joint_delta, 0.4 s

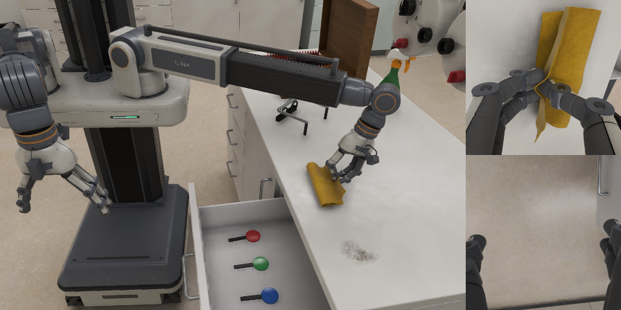R joints -28 103 205 0 -103 -62, 590 114 394, 0 0 -100, 0 100 0, 126, tips 0 -75 146, 12 74 147, -12 74 147. L joints 64 89 272 9 -104 35, 361 719 251, 3 -30 -95, 13 -94 30, 0, tips 0 4 141, 12 -7 144, -12 -6 144. Torso joints 535. Camera 1063 402 859, -80 4 -60, 4 100 1

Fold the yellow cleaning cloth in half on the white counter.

L503500500498511500500t500480488i500518491m500519490
